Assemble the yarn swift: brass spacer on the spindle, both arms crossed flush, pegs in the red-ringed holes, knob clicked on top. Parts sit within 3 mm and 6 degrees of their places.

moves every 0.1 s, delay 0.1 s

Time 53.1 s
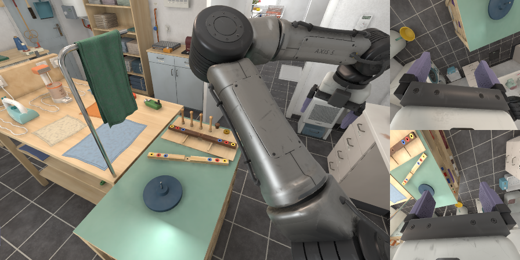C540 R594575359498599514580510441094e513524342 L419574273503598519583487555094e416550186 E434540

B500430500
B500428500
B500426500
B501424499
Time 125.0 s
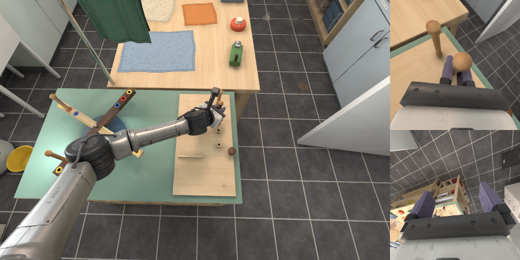C566 R650568200512599507476510403094e604517267 L525663348558554562573500432013e427620284 E502566

L457488506500492500500e466498494
L448492507500490500500
L446492508500490500500
L446492508500489500500
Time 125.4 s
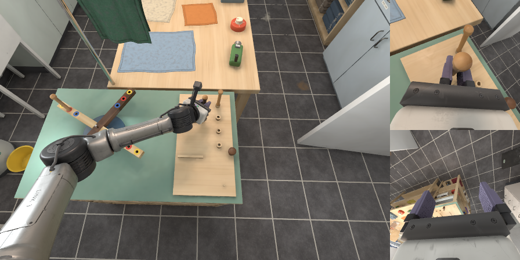C566 R650568200512599507476510403094e604517267 L508659351550554568581500441013e416619282 E502566

L446491508500489500500
L447491507500489500500
L446492507500490500500
L445492507500489500500
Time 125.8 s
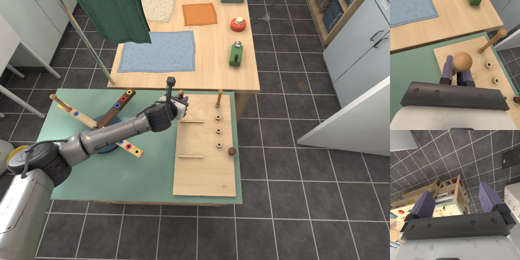C566 R650568199512599507476510403094e604517267 L482655354538554575590499456013e397616276 E502566

L446491508500489500500
L446491507500489500500e473494484
L446491507500490500500
L446492507500489500500
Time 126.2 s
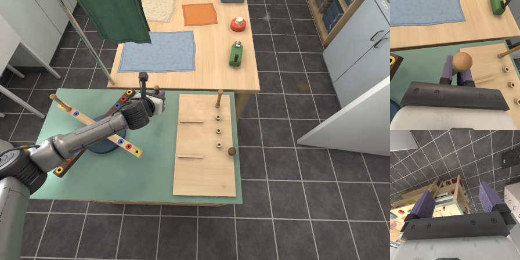C566 R650568199512599507476510403094e604517267 L460651357526554580595499470013e385613269 E502566

L446492508500489500500
L446492507500489500500
L447493506500490500500
L456497505500492500500
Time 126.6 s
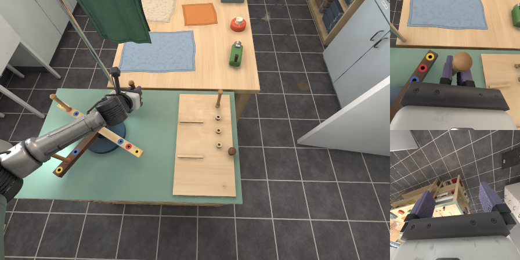C566 R650568200512599507476510403094e604517267 L437648360513554583599499485013e375608264 E502566

L467503504500494500500
L482507503
L492507502
hold
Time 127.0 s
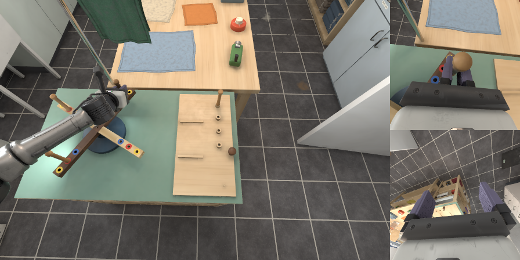C566 R650568200512599507476510403094e604517267 L428649362509554584600499490013e373607261 E502566

hold
hold
hold
L500501500
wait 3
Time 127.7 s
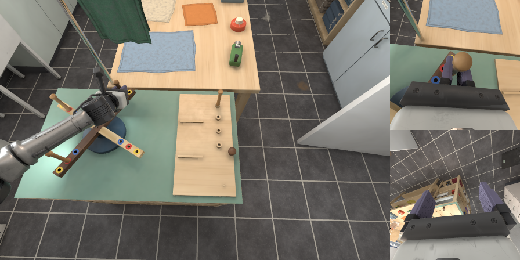C566 R650568200512599507476510403094e604517267 L427650362509554584600499490013e373607261 E502566

L495501503500499501500
L491503507
L487506510
L487509510
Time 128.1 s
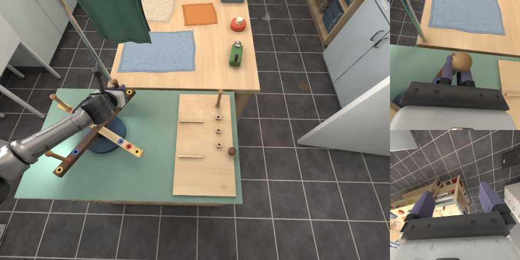C566 R650568200512599507476510403094e604517267 L424651364507554584600500491013e373607262 E502566

L491510507500500501500
L497509503499500501500
L501509501498500502500
L501508501496500502500
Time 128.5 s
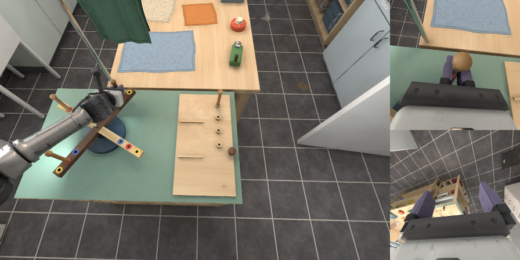C566 R650568200512599507476510403094e604517267 L422655366507555583600501491013e375608263 E502566

L501508502495500503500
L501508503495500503500
L502509502496500502500
L501508501498500501500
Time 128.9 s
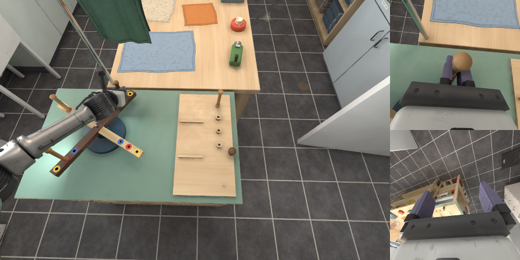C566 R650568199512599507476510403094e604517267 L423659367504561579599505491013e377607265 E502566

hold
L501503500500500500500
hold
hold
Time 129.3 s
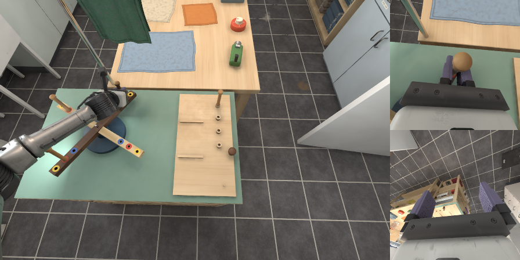C566 R650568200512599507476510403094e604517267 L423660367504562579599505491013e377607266 E502566

L500505500
L500509500500500500500
L500511500
L501510500
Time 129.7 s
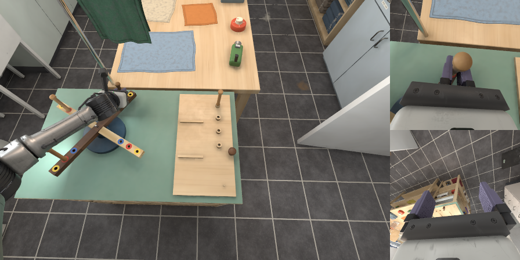C566 R650568200512599507476510403094e604517267 L422662367504562578599506491013e378608266 E502566

hold
L501504500
hold
hold
L501498499502500499500
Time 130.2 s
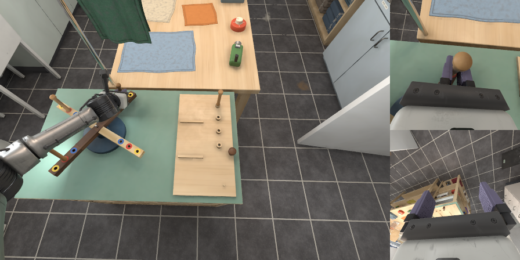C566 R650568200512599507476510403094e604517267 L422663367504562578599506491013e378609266 E502566

L501494499503500498500
L500492499504500497500
L499491499505500497500
L499493498505500497500
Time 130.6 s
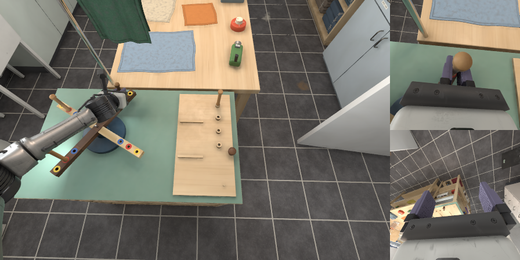C566 R650568200512599507476510403094e604517267 L422660367506558582600503491013e376609264 E502566

L499496499
L500497499502500499500
L500497499502500499523
hold
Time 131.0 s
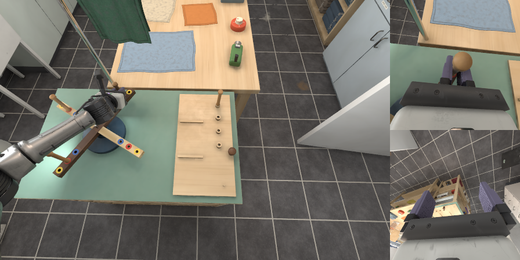C566 R650568200512599507476510403094e604517267 L422658366507554584600501491013e375610262 E502566

hold
hold
hold
hold
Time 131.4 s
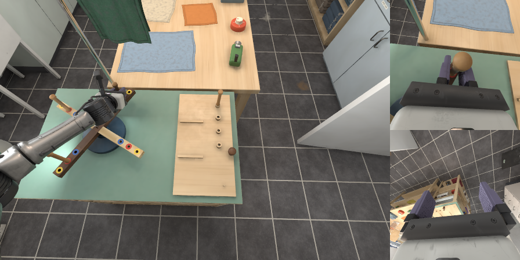C566 R650568200512599507476510403094e604517267 L422658366507554584600501491029e375610262 E502566

hold
hold
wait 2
L499495495
L499491490
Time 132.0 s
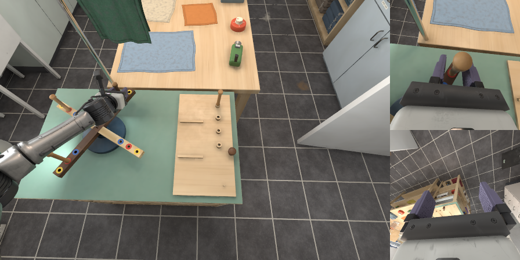C566 R650568200512599507476510403094e604517267 L422658366507554584600501491036e375610262 E502566

L498487484
L500484480500501500503
L506483478500502500500
L515485479500503500500
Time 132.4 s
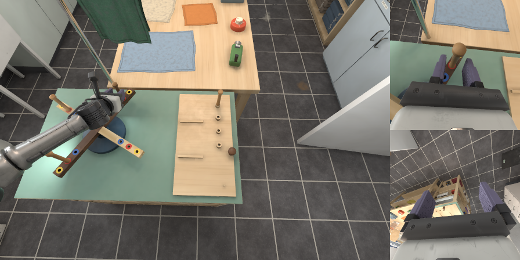C566 R650568200512599507476510403094e604517267 L422651357508554584599501490037e369606257 E502566

L532490481499506500500
L545493483499508500500
L553495486499509500500
L554496486500510500500
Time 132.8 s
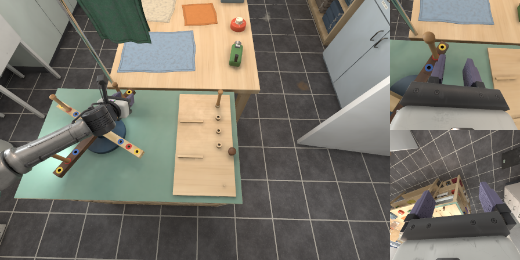C566 R650568199512599507476510403094e604517267 L439648350516555582598501480039e371607259 E502566

L554496488500510500500
L555496490499510500500
L556496494499510500500
L555496498499510500500
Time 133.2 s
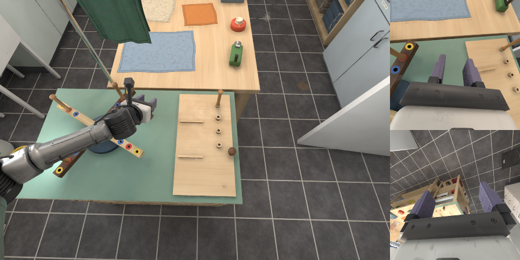C566 R650568200512599507476510403094e604517267 L462646346528555578594501466039e380611266 E502566

L555496502499510500500
L555495506499511500500
L554496509500510500500
L553496512500510500500e539501524
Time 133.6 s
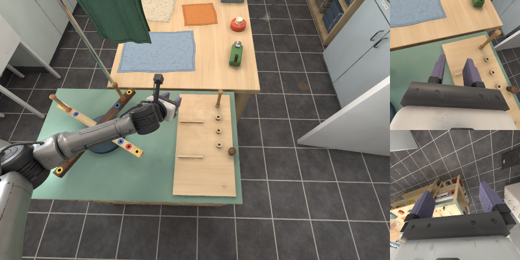C566 R650568200512599507476510403094e604517267 L485644348539556573588501452039e394612277 E502566

L553497514499510500500
L553496516499510500500
L552495516499510500500
L550497514499509500500
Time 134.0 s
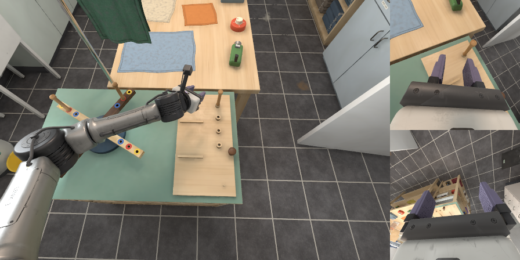C566 R650568200512599507476510403094e604517267 L508643354549557566580500440039e412609287 E502566

L542501512500507500500
L532506508500505500500
L518508504500503500500
L507508502
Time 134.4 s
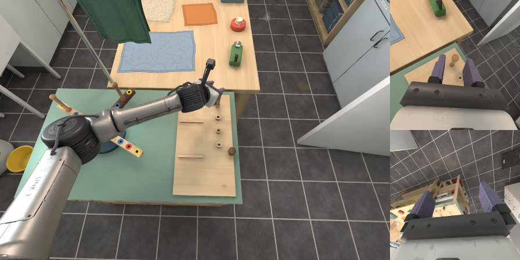C566 R650568200512599507476510403094e604517267 L521644358554557562575500434039e423607291 E502566

L501505500
hold
hold
hold
hold
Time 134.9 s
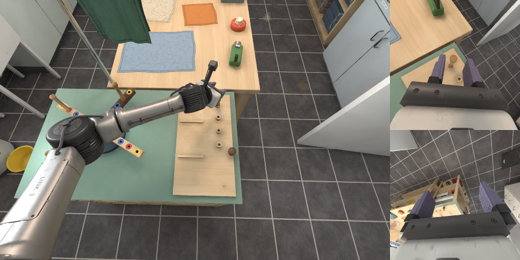C566 R650568200512599507476510403094e604517267 L522646358554557561575500434039e425608291 E502566

L502506502
L503514504
L506525506
L508533509
L508534509500499500500
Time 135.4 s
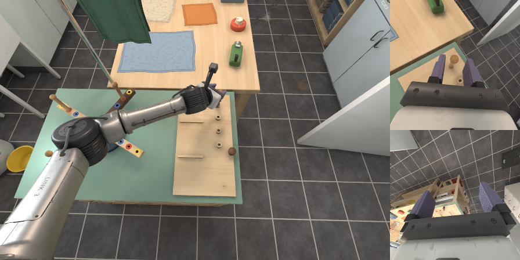C566 R650568200512599507476510403094e604517267 L523651359554557561575500434039e428610291 E502566

L507529507
L506524506e518511495
L505520505e517509496
L503516504e513505497
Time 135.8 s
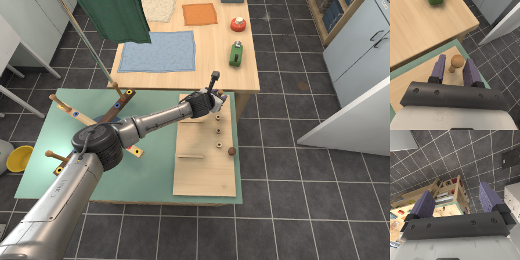C566 R650568200512599507476510403094e604517267 L527665363554557562575500434039e439616288 E502566

L503511504e510502498
L502509503e508502499
L502507501e506502499
Le503501499
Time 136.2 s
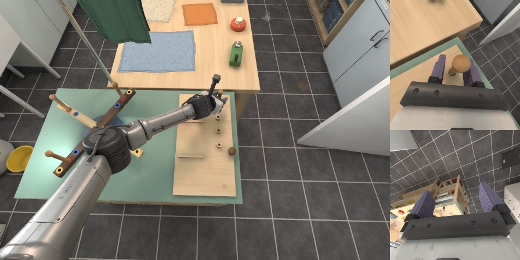C566 R650568199512599507476510403094e604517267 L528669364554557562575500434039e442616288 E502566

hold
hold
L500500500500500500461
hold
hold
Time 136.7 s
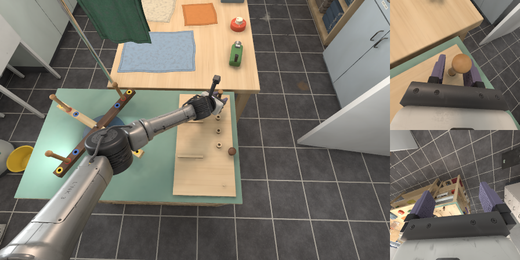C566 R650568200512599507476510403094e604517267 L528670364554557562575500434039e443617287 E502566

hold
hold
hold
hold
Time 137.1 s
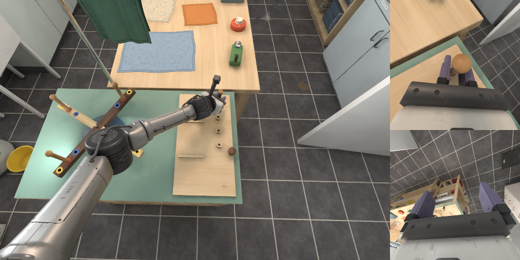C566 R650568200512599507476510403094e604517267 L528670364554557562575500434014e443617287 E502566

hold
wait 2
L500494500
L499487500
L495480497500499500500
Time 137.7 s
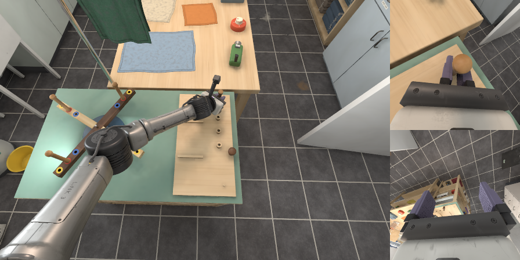C566 R650568199512599507476510403094e604517267 L528669364554557562575500434013e441616288 E502566

L488478493500498500500
L474482484500496500500
L461488477500493500500
L454492472500492500500e448516481
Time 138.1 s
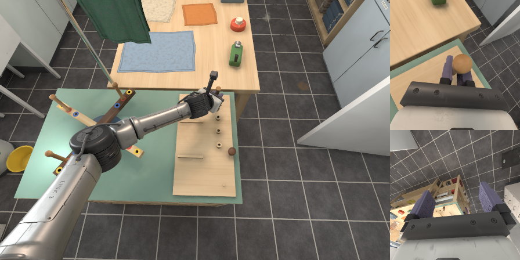C566 R650568200512599507476510403094e604517267 L520661360551557564578500438013e426617286 E502566

L453491471500492500500e450514478
L453491471500491500500
L452492471500491500500
L453492471500491500500
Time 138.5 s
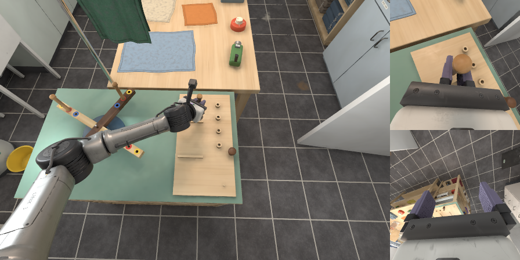C566 R650568200512599507476510403094e604517267 L503657349544557569585500447013e411621279 E502566

L452492471500492500500
L453492471500492500500
L452492471500491500500
L452492471500491500500
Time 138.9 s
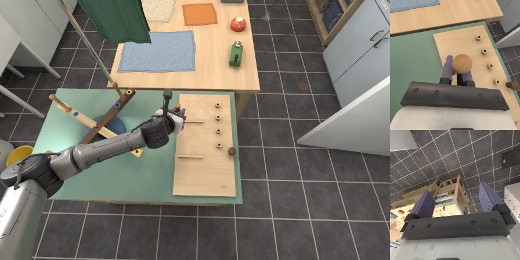C566 R650568200512599507476510403094e604517267 L483653337535557574590500457013e393621269 E502566

L452493470499491500500
L452492470499491500500
L453492471500491500500
L452492471500492500500
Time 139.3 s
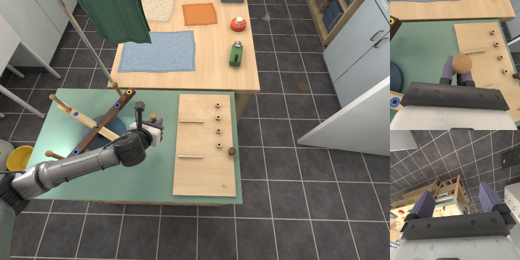C566 R650568200512599507476510403094e604517267 L461649323524557578596500471013e373616253 E502566

L454493472500492501500
L461498476500493501500
L471504482500495500500
L482507489500497500500
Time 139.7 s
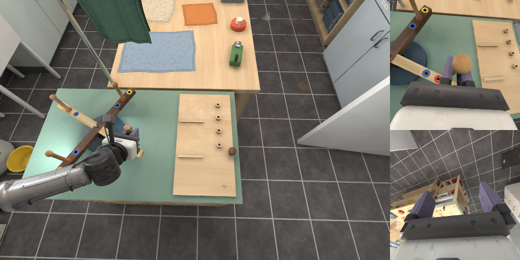C566 R650568199512599507476510403094e604517267 L443647312515557581598500481013e361608241 E502566

L492507495
L498505499
hold
hold
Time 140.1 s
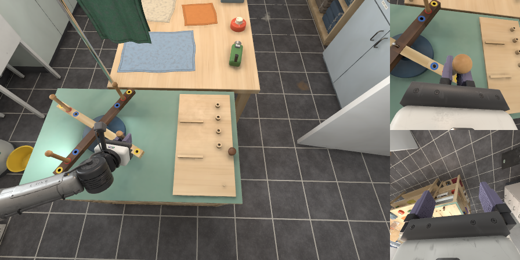C566 R650568199512599507476510403094e604517267 L439649310514557581599500483013e360608239 E502566

hold
hold
L495504501
L491508502
L490510502
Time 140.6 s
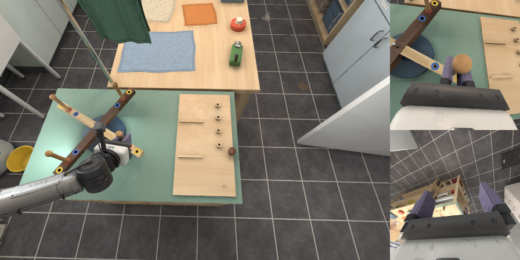C566 R650568200512599507476510403094e604517267 L438651311514557581599500483013e360607238 E502566

L493510501
L497510500
L500509500501500501500
L502508500502500502500
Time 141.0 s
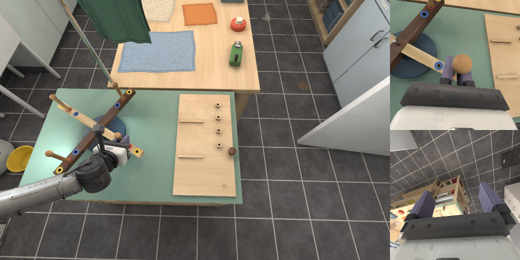C566 R650568200512599507476510403094e604517267 L436655311513557581599501483013e360608237 E502566

L502507499502500504500
L502507498502500505500
L502507498503500504500
L501507499502500503500
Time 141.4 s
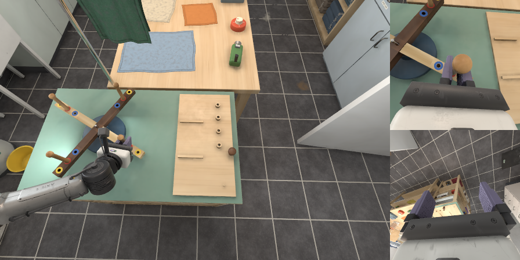C566 R650568200512599507476510403094e604517267 L437658311511555583598507483013e361610237 E502566

L501507500501500502500
L500505500
L500503499500500501500
hold
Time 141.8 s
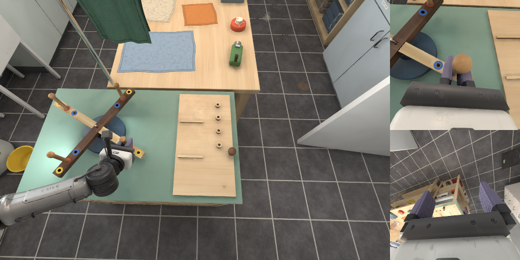C566 R650568200512599507476510403094e604517267 L437660311509554584598509483013e362612237 E502566

L500501500
L500502500
L500505500500500500500
L499509500
L499510500
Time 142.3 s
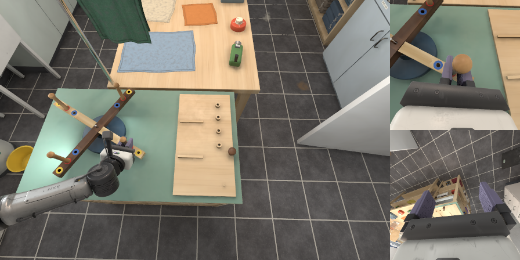C566 R650568200512599507476510403094e604517267 L437661311509554584598510483013e363613237 E502566

L499509500
hold
hold
hold
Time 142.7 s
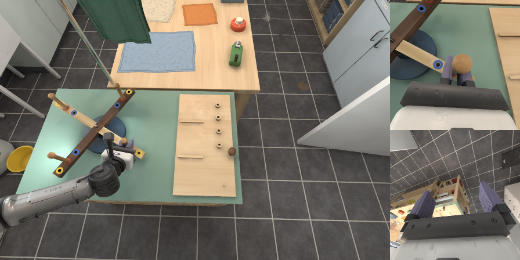C566 R650568200512599507476510403094e604517267 L437663311509553584598510483013e363614237 E502566

L499499500499500499500
L499494500498500497500
L498492501497500495500
L498492502497500495500
L498494502498500497500
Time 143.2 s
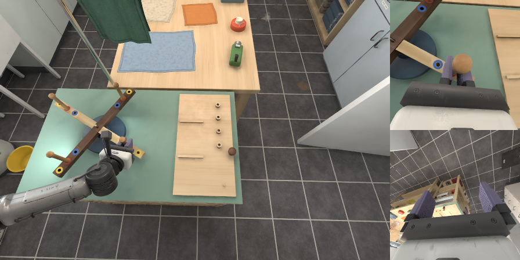C566 R650568199512599507476510403094e604517267 L436660311512556582598504483013e361611237 E502566

L499496501499500498500
L499497501499500498500
L499497501499500498523
hold
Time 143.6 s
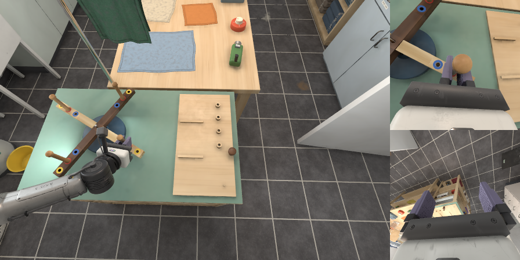C566 R650568200512599507476510403094e604517267 L436658311514557581598500483013e360609237 E502566

hold
hold
hold
hold
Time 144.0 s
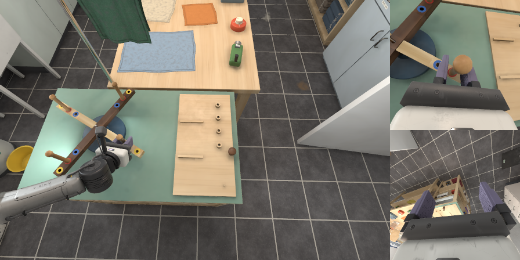C566 R650568200512599507476510403094e604517267 L436658311514557581598500483036e360609237 E502566

hold
hold
L499495494
L498490488
L497485483
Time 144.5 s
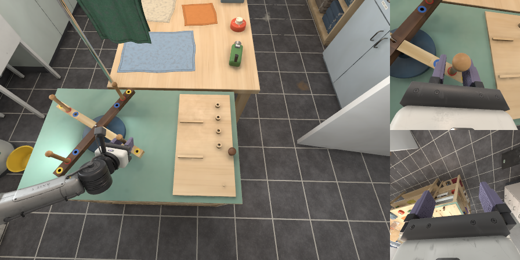C566 R650568200512599507476510403094e604517267 L436657310514557581598500483036e360608236 E502566

L500483481500501500514
L512485482499504500500
L526490486499508501500
L543497494499512501500
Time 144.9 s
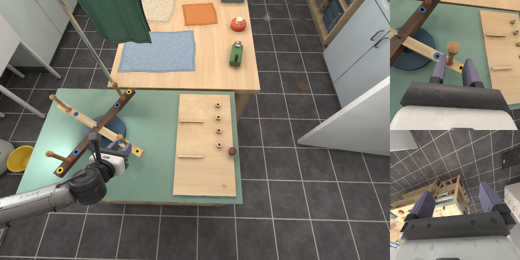C566 R650568200512599507476510403094e604517267 L438651302517558580598500479036e357605234 E502566

L554504500498515501500
L559507504498517501500
L559507504498517502500
L558506503498517502500
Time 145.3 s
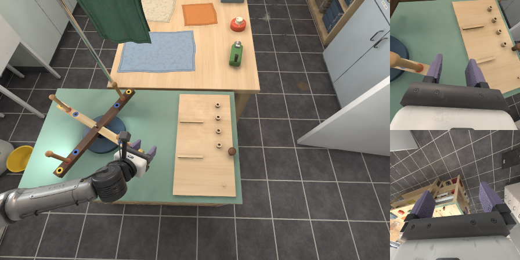C566 R650568200512599507476510403094e604517267 L463652302535560572590502456050e369617246 E502566

L559506503498517501500
L558507503498517501500
L559507503498517501500
L559507502498517501500
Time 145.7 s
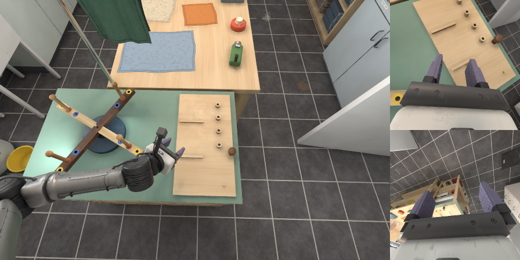C566 R650568200512599507476510403094e604517267 L485655304548563561578502437050e381622257 E502566

L558507502498516502500
L557506502498516502500
L557506502498517501500
L557506502498517501500e546495528
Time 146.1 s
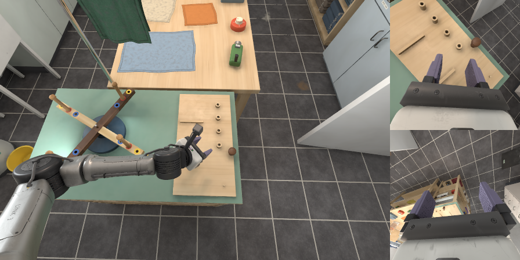C566 R650568200512599507476510403094e604517267 L513658304561566544558501419050e404623274 E502566

L555507502498516501500e547493526
L548509502498513501500e542493520
L536512501499510501500e533495513
L520511500
